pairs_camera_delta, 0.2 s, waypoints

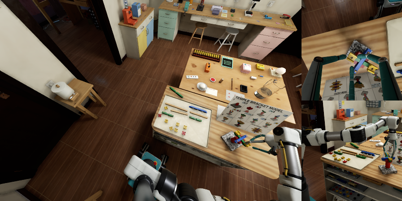R 761 330 764, 0 48 88, -41 -80 44, 42, tips 0 -27 199, 24 14 200, -24 14 199. Base. Camera 1006, -1 -48 -88

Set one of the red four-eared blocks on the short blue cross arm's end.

position x=+0 y=-2 z=-4 rotation rx=-0.1 ry=+0.3 rz=-0.1 grip=+1 thumb thumb_x=+0 thumb_y=+0 thumb_z=+0 index index_x=+0 index_y=+0 index_z=+0 middle middle_x=+0 middle_y=+0 middle_z=+0 | base forward=+0 left=+0 turn_left=+0.0
